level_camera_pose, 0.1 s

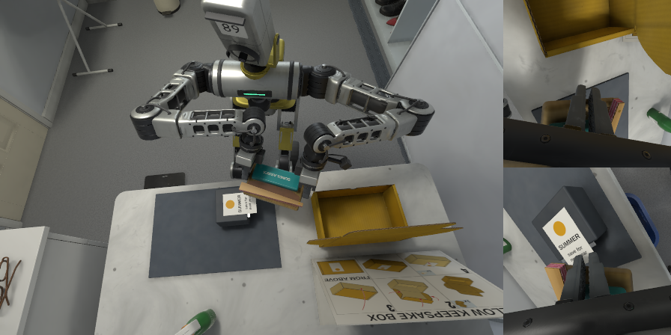R -81 744 299, -19 91 -36, 29 41 87, 7. L 107 744 231, -7 91 -40, -33 -40 -85, 6. Base. Camera 910, -8 91 40, 100 8 0
R480686325481591464529541587007 L527686308493591460467460415006 B500500500

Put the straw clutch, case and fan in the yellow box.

R481686324482591463529541587008 L525686309491591460467459415008 B500500504
